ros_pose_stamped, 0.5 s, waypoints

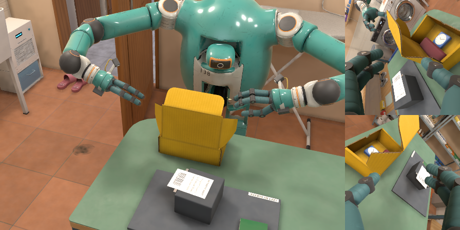R 527 -180 217, -6 90 -44, 68 36 64, 74, tips 0 -46 145, 12 45 147, -12 45 147. L 484 144 235, 7 -92 -39, -50 30 -81, 61, tips 0 39 145, 12 -39 146, -12 -38 146. Base. Camera 1378 205 844, -77 -24 -59, -31 95 1
right_pose: {position: {x: 0.5269, y: -0.1800, z: 0.2174}, orientation: {x: -0.294, y: -0.796, z: -0.483, w: 0.214}}
right_gripper: {position: 0.0742}
right_thumb: {thumb_x: 0.0000, thumb_y: -0.0462, thumb_z: 0.1455}
right_index: {index_x: 0.0115, index_y: 0.0451, index_z: 0.1467}
right_middle: {middle_x: -0.0115, middle_y: 0.0450, middle_z: 0.1467}
left_pose: {position: {x: 0.4842, y: 0.1441, z: 0.2346}, orientation: {x: 0.236, y: -0.799, z: 0.541, w: 0.114}}
left_gripper: {position: 0.0607}
left_thumb: {thumb_x: 0.0000, thumb_y: 0.0393, thumb_z: 0.1451}
left_index: {index_x: 0.0115, index_y: -0.0386, index_z: 0.1464}
left_middle: {middle_x: -0.0115, middle_y: -0.0384, middle_z: 0.1462}
base: {forward: 0.0000, left: 0.0000, turn_left: 0.000}

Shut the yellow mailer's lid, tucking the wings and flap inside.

right_pose: {position: {x: 0.5276, y: -0.1808, z: 0.2174}, orientation: {x: -0.293, y: -0.797, z: -0.482, w: 0.215}}
right_gripper: {position: 0.0745}
right_thumb: {thumb_x: 0.0000, thumb_y: -0.0468, thumb_z: 0.1453}
right_index: {index_x: 0.0115, index_y: 0.0450, index_z: 0.1466}
right_middle: {middle_x: -0.0115, middle_y: 0.0449, middle_z: 0.1467}
left_pose: {position: {x: 0.5050, y: 0.1666, z: 0.2225}, orientation: {x: 0.163, y: -0.834, z: 0.513, w: 0.120}}
left_gripper: {position: 0.0614}
left_thumb: {thumb_x: 0.0000, thumb_y: 0.0396, thumb_z: 0.1451}
left_index: {index_x: 0.0115, index_y: -0.0383, index_z: 0.1464}
left_middle: {middle_x: -0.0115, middle_y: -0.0388, middle_z: 0.1463}
base: {forward: -0.0003, left: 0.0000, turn_left: 0.000}
